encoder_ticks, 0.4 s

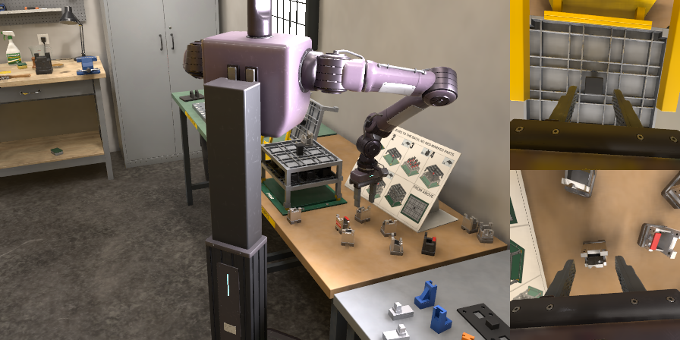R joints 78 66 -125 118 -49 -24 75, 299 -279 78, -1 0 -100, -87 50 0, 56. L joints 74 40 -117 58 10 19 88, 725 219 186, 66 -57 -49, 65 76 0, 50. Torso joints 924. Base. Camera -1256 -723 906, 79 45 -41, 49 -87 -2
2941,2793,620,3386,1485,1774,2900,56,2886,2509,719,2706,2167,2265,3050,50,924,0,0,2048

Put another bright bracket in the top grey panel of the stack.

2839,2753,655,3305,1550,1763,2854,56,2886,2509,720,2705,2167,2265,3050,50,924,0,0,2048
